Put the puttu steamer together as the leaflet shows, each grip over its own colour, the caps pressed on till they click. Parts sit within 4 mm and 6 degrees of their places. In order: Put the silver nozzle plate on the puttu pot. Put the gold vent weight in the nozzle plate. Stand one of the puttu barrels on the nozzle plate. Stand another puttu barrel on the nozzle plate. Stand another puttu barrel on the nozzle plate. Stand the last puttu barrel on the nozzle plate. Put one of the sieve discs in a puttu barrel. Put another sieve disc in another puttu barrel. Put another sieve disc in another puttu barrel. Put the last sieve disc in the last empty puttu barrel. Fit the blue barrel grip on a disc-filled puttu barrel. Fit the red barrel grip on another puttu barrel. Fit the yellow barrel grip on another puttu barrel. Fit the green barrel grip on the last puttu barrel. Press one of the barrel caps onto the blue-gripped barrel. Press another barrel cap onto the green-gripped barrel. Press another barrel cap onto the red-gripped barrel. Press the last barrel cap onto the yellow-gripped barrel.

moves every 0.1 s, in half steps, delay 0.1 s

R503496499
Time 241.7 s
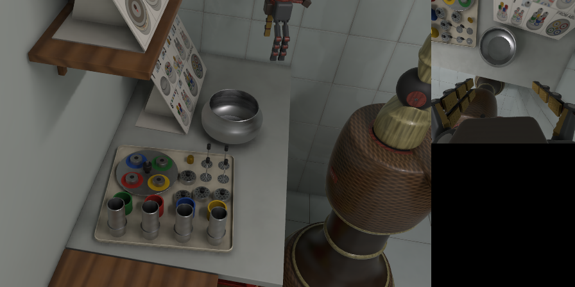C544 R562709578500600500485500599132e650597538

R497500494
R486506488
R472514477
R461520468
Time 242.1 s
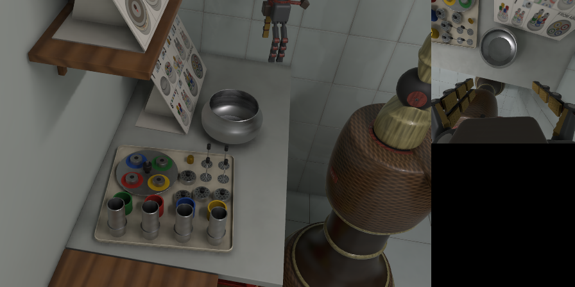C544 R560710576500600500485500599132e649597538

R450526458
R438534451
R431538444
R427542442499502502460
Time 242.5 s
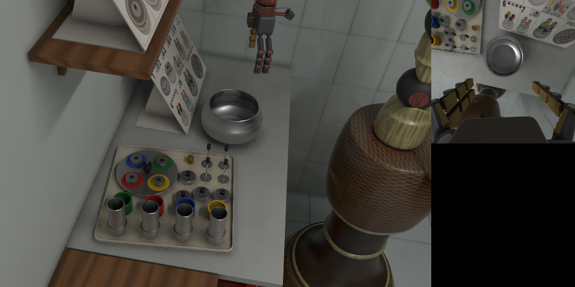C544 R547717567500600501485500599132e639600539

R426542440499502502460
R426542440499500502460
R425542441499500502500
R425542441499502502460
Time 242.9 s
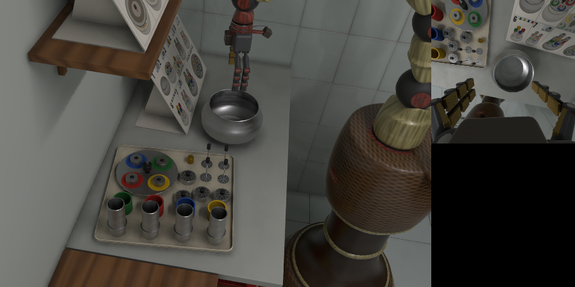C544 R531727554501600501486500599128e624606538

R425542441499502502460
R425542441499500502460
R425542441498500503460
R424542440498500503460
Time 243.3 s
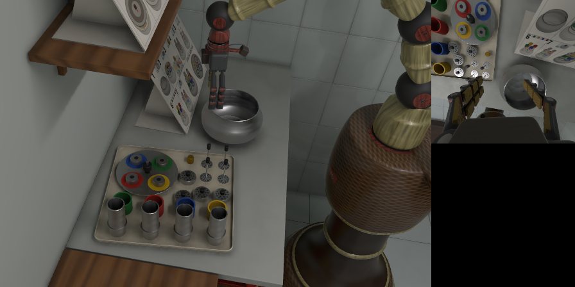C544 R517735543501600501487500599099e608615535

R425542441499502502460
R424542443
R423542442
R424544443
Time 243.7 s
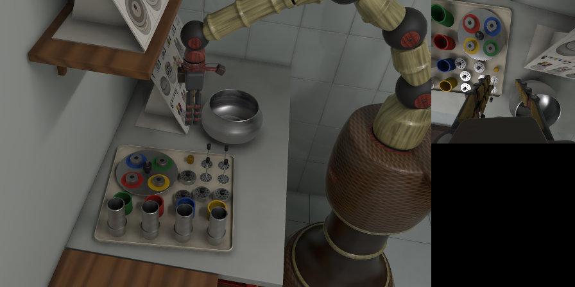C544 R498746529501600500488500599057e593626530

R424542443
R425542441
R426542444500502504500
R431540447
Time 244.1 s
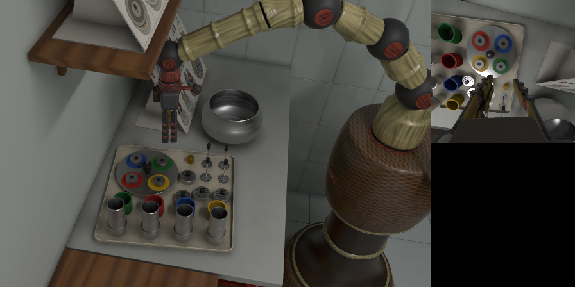C544 R484755518501600500488500599049e580642524

R441534457
R454526464499500502500
R467518477
R478512485
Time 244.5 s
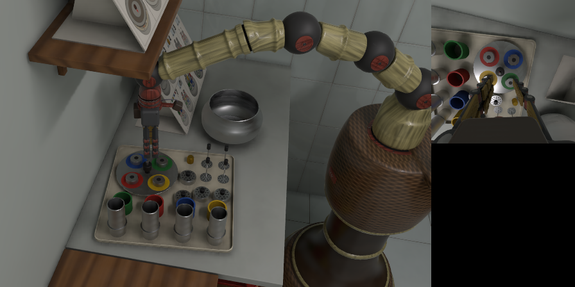C544 R471763508501600501489500599050e570658519

R490508494
hold
hold
R503496502
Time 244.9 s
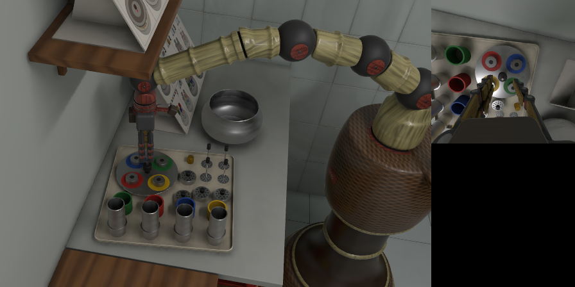C544 R467766505500600500489500599050e568664517

hold
hold
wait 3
R505494503
R505492503
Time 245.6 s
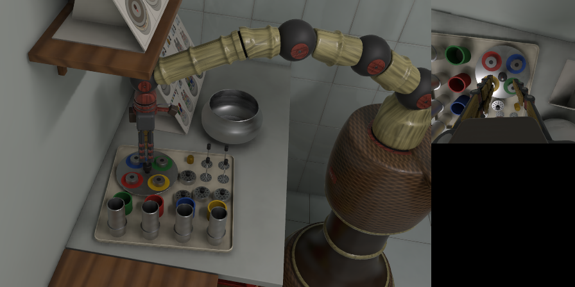C544 R467766505500600500489500599050e568663517

R505494503
hold
hold
R504506500500500500492
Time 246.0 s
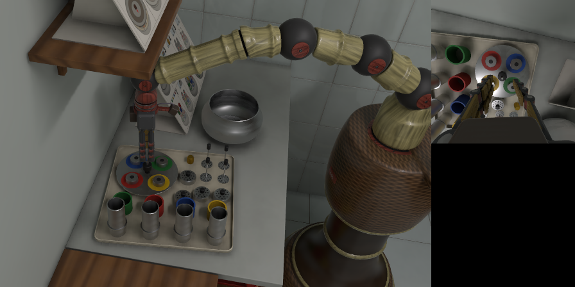C544 R468765506500600500489500599049e568663518

R505516499
R505532499
R503542499
R503548502499500502500
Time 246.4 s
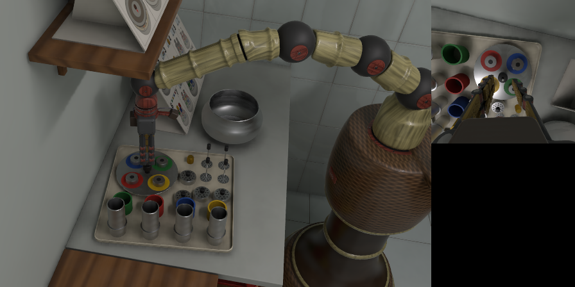C544 R468769505500600500489500599045e567664517

R502544501499500502494
R503532502
R503520502
R503506502
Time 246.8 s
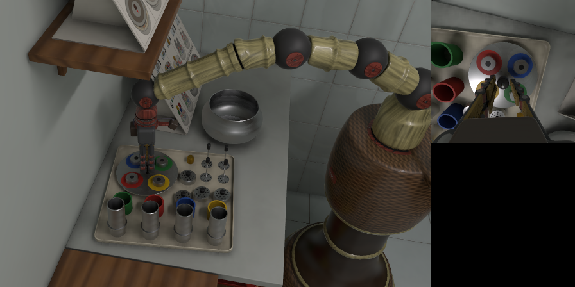C544 R468780505500600500489500599035e566670517

R503500502
hold
R503496502500500500465
hold
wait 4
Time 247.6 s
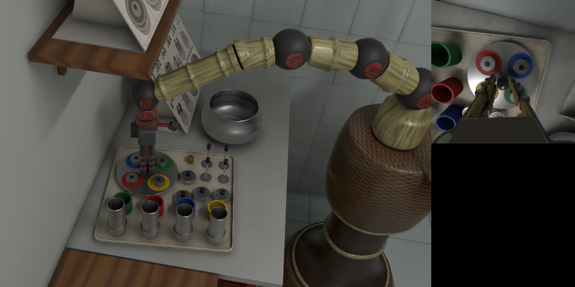C544 R468781505500600500489500599035e566670517

hold
hold
hold
hold
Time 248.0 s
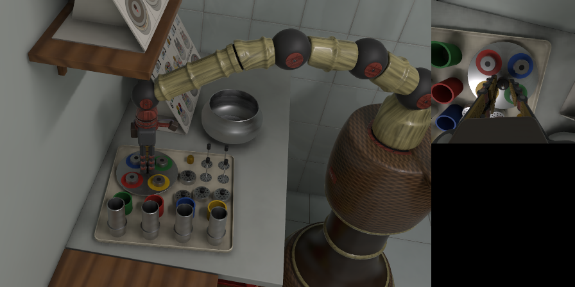C544 R468781505500600500489500599029e566670517

hold
hold
hold
hold
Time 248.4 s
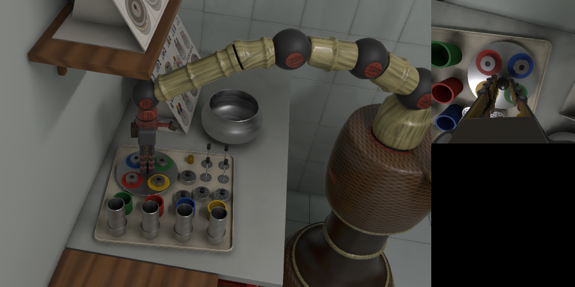C544 R468781505500600500488500599028e566670517

R502482501
R503466502
R508442507
R518426513
R533420523
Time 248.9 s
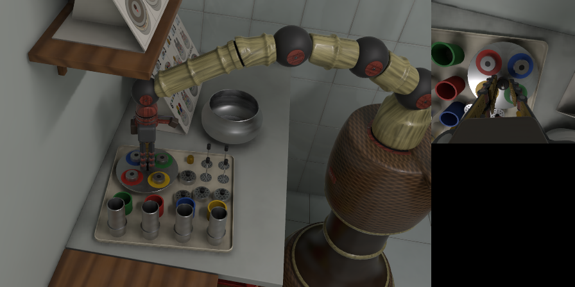C544 R468776506500600500489500599028e567666517

R550422533500502500500
R566428547500504500500
R573432553498506499500
R580440557499506497500
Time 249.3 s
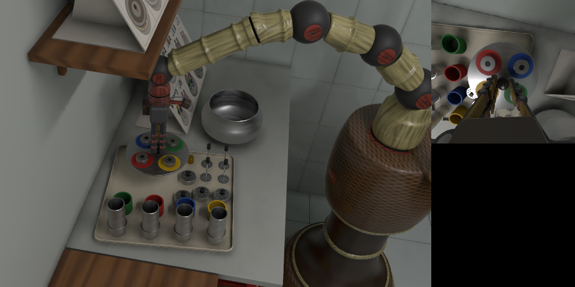C544 R478761512499600500490500599028e576648521

R584446559
R588454559501504498500
R591460559501506498500
R593470560501506498500
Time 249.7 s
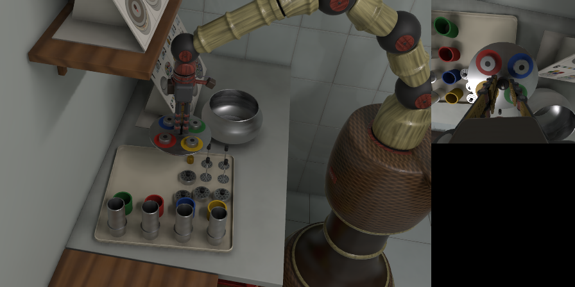C544 R495750524499600499493500600028e590631527

R593480560501504498500
R592492557499504497500
R588500552499504497500
R574502544
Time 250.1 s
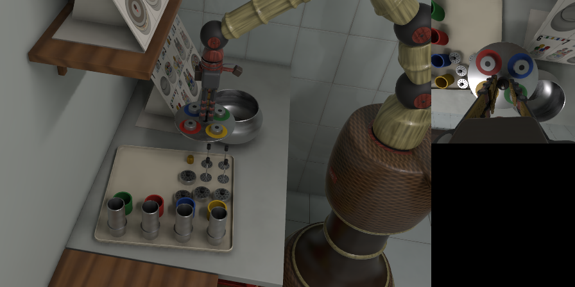C544 R514746536499600499497501600028e604619533

R558502535501502498500
R540500523
R527502513
R512498507
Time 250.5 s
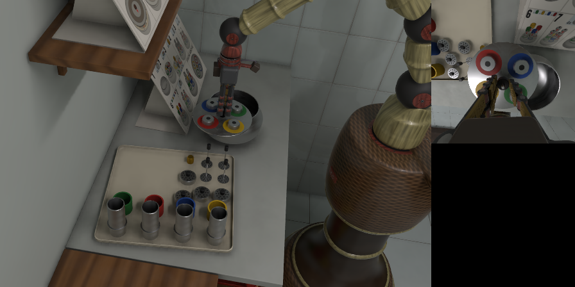C544 R527748544500600499499501600028e611615536

R507496504
hold
hold
R503494499
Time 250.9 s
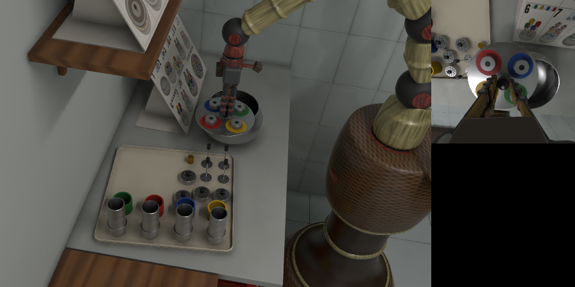C544 R529749545500600500499501600028e612615536

hold
hold
hold
hold
R501494498
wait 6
R507496508
R510496519
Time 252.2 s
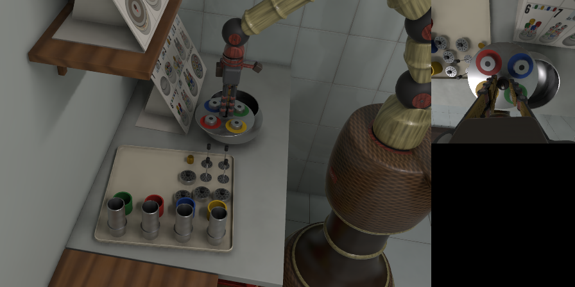C544 R528749545500600499499501600028e612615536

R517494535499500502500
R521492549496500502500
R525494561493500505500
R528496569490500506500
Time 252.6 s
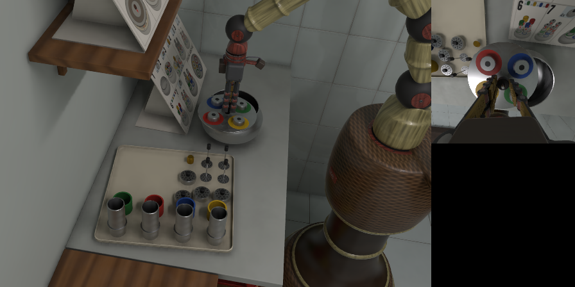C544 R531749552499600498498502600028e614614539

R526500563488500505500
R521500551491500504500
R517504535
R512504523500500500500
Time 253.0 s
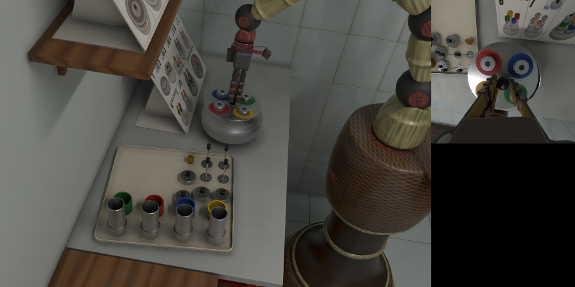C544 R536750565495599490498510599028e617613547

R510502515
R506498513
R506496510503500499500
R502498504505500499500
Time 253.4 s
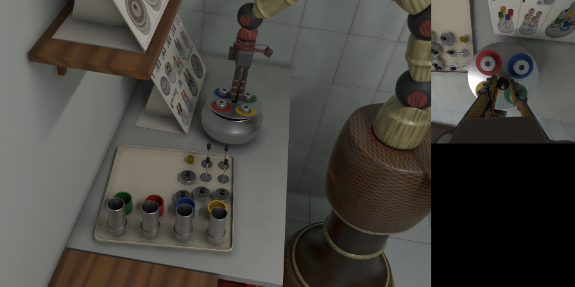C544 R538751569496599490498510599028e617614549

R501500498508500498500
R501502498511500497500
R502504497511500497500
R500504496508500498500
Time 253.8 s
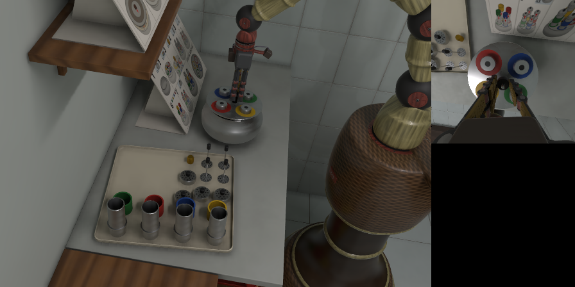C544 R538752569498600495498505600028e616614548

R502502497508500498500
R501500498505500499500
R501500498
hold
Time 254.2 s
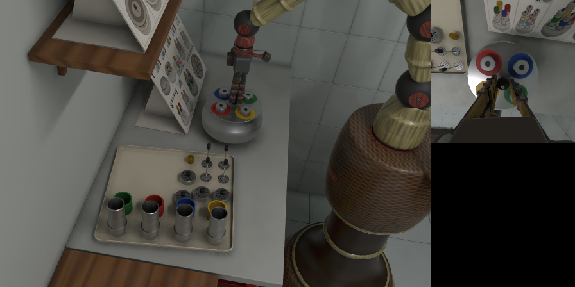C544 R538754569499600500498500600028e615615546

hold
R503502499500500500511
hold
hold
hold
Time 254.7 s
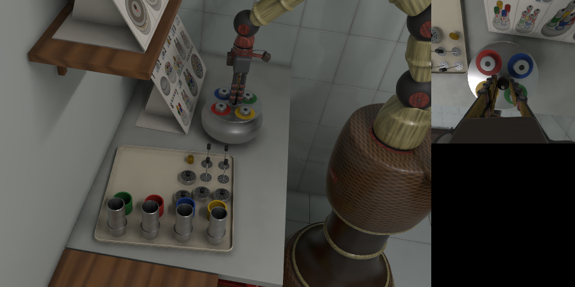C544 R538754569499600500498500600028e614615546

hold
hold
hold
hold
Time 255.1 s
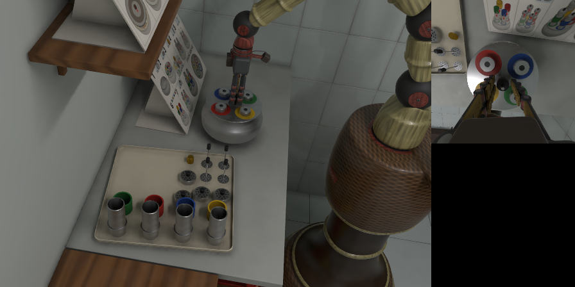C544 R537754569500600500498500600039e614615546

hold
hold
R501482498
R502464497
R499446493
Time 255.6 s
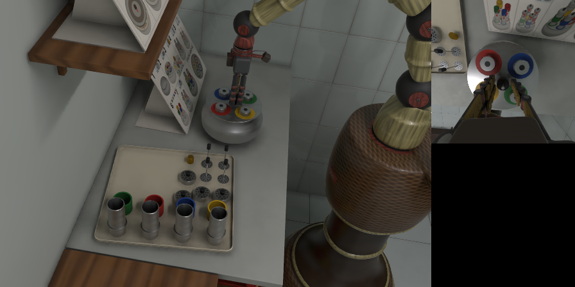C544 R537754569500600500498500600039e615615546

R495440488
R484446475500504500500
R473460459500512500500
R458482441500522500500
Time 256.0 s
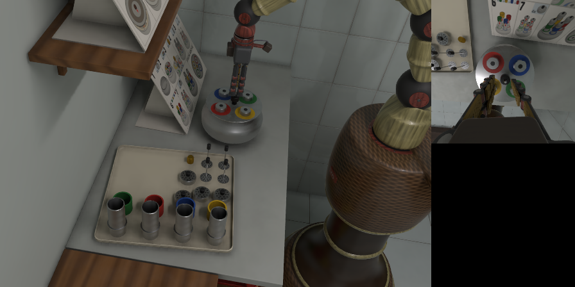C544 R536742566499600500499500600039e619611543

R448498429500532500504
R443518422500540500500
R443532419500544500500
R445550423499546502500
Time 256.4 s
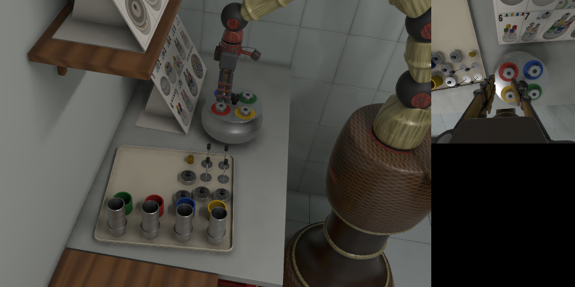C544 R525742552500600501521499598039e612614538

R448560429499546502500
R455572438499546502500
R457578443499546502500
R461582448499544502500
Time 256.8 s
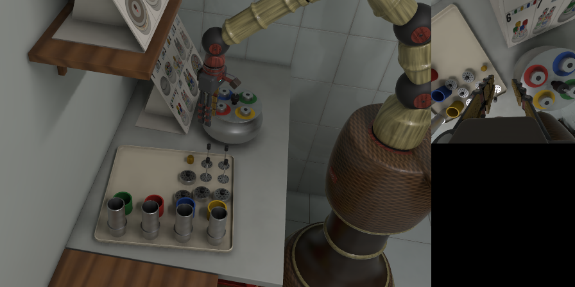C544 R515753538501600501549499587043e599624532

R463578451498540503500
R468568459498528503500
R477554468499516502500
R484536479
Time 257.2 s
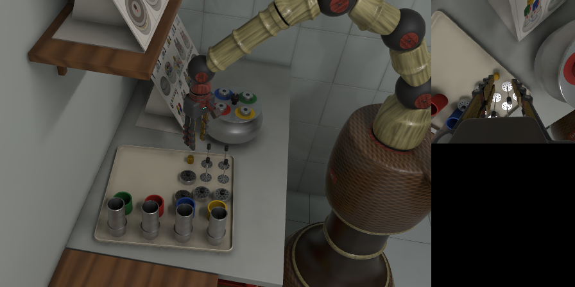C544 R505772526501600501574499567043e588636528

R493524489501502503500
R498510496
R503502499499500502500
hold
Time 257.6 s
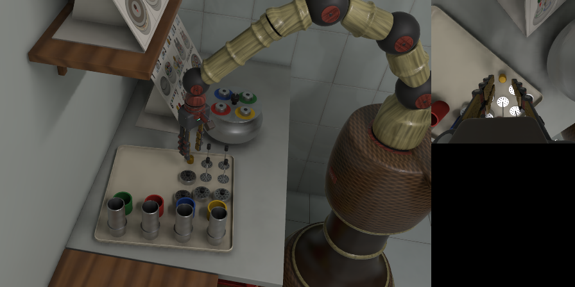C544 R503778523500600501576499565043e584641526

hold
hold
hold
R502498501
R501498503
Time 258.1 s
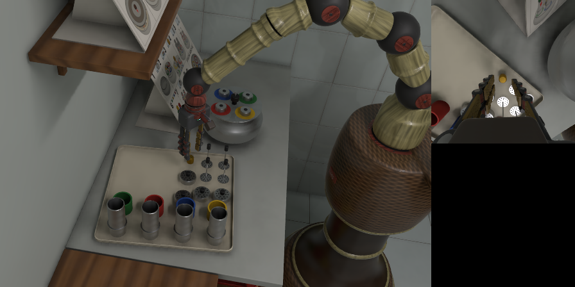C544 R502778523499600501576500565043e584640526

hold
hold
hold
R502504501500500500492
R502516501
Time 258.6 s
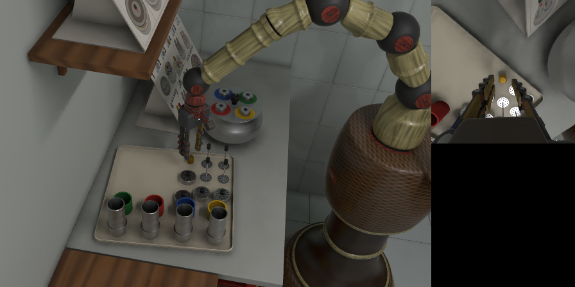C544 R502778523499600500576500565043e584641526

R502528501
R502532501
R502528501500500500490
R502518501
